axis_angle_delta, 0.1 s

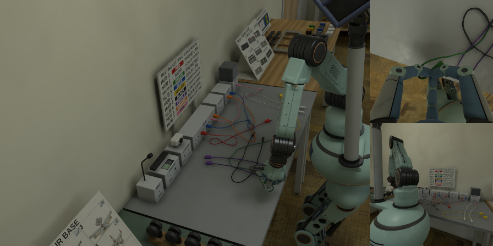R 201 325 870, 19 -16 -97, -4 -99 15, 1, tips 0 -8 133, 7 4 129, -6 7 134. Base. Camera -65 1486 1977, 40 -73 -55, -90 -42 -9

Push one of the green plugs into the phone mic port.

position: 3.0 5.4 0.0; rotation: 0.31 -0.21 0.93 8.6; gripper: 0.0; thumb: 0.0 0.9 -0.7; index: -0.6 -0.3 -0.5; middle: 1.4 -1.1 -1.2
